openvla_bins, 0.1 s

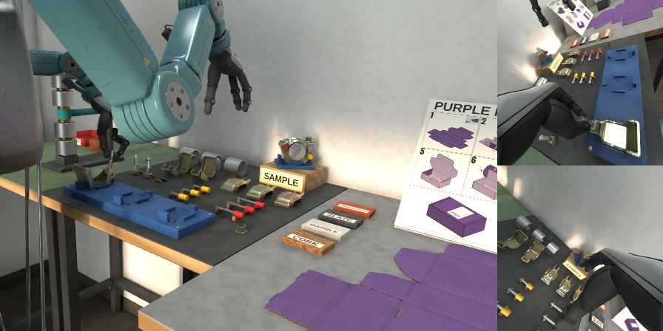R -51 -129 922, -6 97 25, 58 -18 80, 96, tips 15 -12 123, 21 106 124, 4 106 125. L -326 -29 1001, -16 99 5, -97 -15 -21, 0, tips 15 -36 124, 16 -57 125, 6 -45 63. Base. Camera 335, 6 -97 -25

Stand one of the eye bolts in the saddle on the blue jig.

128 128 128 128 128 128 255 128 128 128 128 128 128 128 128 128 127 128 127 136 130 123 0 128 128 128 128 128 128 128 128 128 128 128 128
